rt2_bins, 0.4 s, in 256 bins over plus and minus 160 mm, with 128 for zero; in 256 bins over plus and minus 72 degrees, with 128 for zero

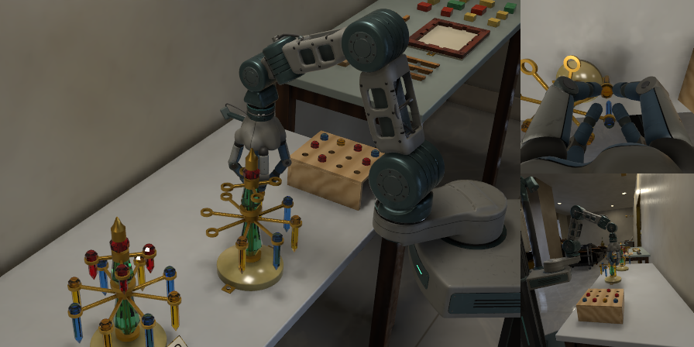R 489 -167 180, -1 0 -100, -99 -11 1, 31, tips 0 -25 157, 24 0 157, 0 24 157, -24 0 157. Base. Camera 561 1347 1142, -4 -85 -53, -100 4 2

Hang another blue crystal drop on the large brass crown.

0 88 92 148 128 128 128 206 128 128 128 128 128 128 128 128 128 128 128 128 128 128 128
